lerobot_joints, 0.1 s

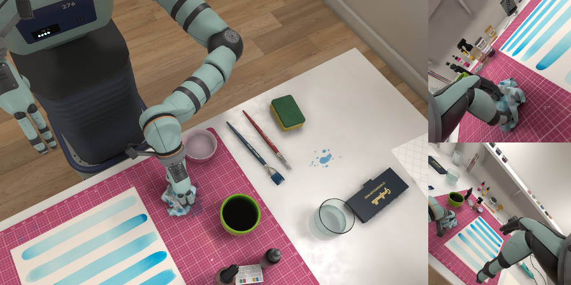R joints 134 66 -69 106 130 -117 109, 527 -114 1091, 0 0 -100, 100 0 0, 81, tips 13 -10 103, 18 89 104, 3 90 105. L joints 84 40 -59 93 69 -98 98, 646 66 766, 0 0 -100, -100 0 0, 34, tips 12 -17 104, 18 -63 105, 4 -62 105. Torso joints 102. Camera 899 -40 1579, -36 28 -89, 52 85 5
{"right_j1.pos": 134.5, "right_j2.pos": 66.4, "right_j3.pos": -68.7, "right_j4.pos": 106.0, "right_j5.pos": 129.6, "right_j6.pos": -117.3, "right_j7.pos": 109.3, "right_grip.pos": 100, "right_thumb_x.pos": 12.6, "right_thumb_y.pos": -10.3, "right_thumb_z.pos": 103.3, "right_index_x.pos": 17.8, "right_index_y.pos": 89.0, "right_index_z.pos": 104.3, "right_middle_x.pos": 3.4, "right_middle_y.pos": 89.6, "right_middle_z.pos": 105.3, "left_j1.pos": 84.1, "left_j2.pos": 40.3, "left_j3.pos": -58.5, "left_j4.pos": 93.5, "left_j5.pos": 69.4, "left_j6.pos": -97.7, "left_j7.pos": 97.7, "left_grip.pos": 42, "left_thumb_x.pos": 12.4, "left_thumb_y.pos": -16.5, "left_thumb_z.pos": 104.3, "left_index_x.pos": 17.7, "left_index_y.pos": -63.1, "left_index_z.pos": 105.1, "left_middle_x.pos": 3.6, "left_middle_y.pos": -62.4, "left_middle_z.pos": 105.0, "t1.pos": 101.6}

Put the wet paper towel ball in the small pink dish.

{"right_j1.pos": 134.5, "right_j2.pos": 66.3, "right_j3.pos": -68.7, "right_j4.pos": 105.9, "right_j5.pos": 129.5, "right_j6.pos": -117.3, "right_j7.pos": 109.2, "right_grip.pos": 100, "right_thumb_x.pos": 12.6, "right_thumb_y.pos": -10.3, "right_thumb_z.pos": 103.3, "right_index_x.pos": 17.8, "right_index_y.pos": 89.0, "right_index_z.pos": 104.3, "right_middle_x.pos": 3.4, "right_middle_y.pos": 89.6, "right_middle_z.pos": 105.3, "left_j1.pos": 83.1, "left_j2.pos": 42.6, "left_j3.pos": -57.6, "left_j4.pos": 94.0, "left_j5.pos": 69.7, "left_j6.pos": -96.2, "left_j7.pos": 95.3, "left_grip.pos": 43, "left_thumb_x.pos": 12.6, "left_thumb_y.pos": -15.9, "left_thumb_z.pos": 104.8, "left_index_x.pos": 17.8, "left_index_y.pos": -62.4, "left_index_z.pos": 105.2, "left_middle_x.pos": 3.6, "left_middle_y.pos": -62.4, "left_middle_z.pos": 105.1, "t1.pos": 101.6}
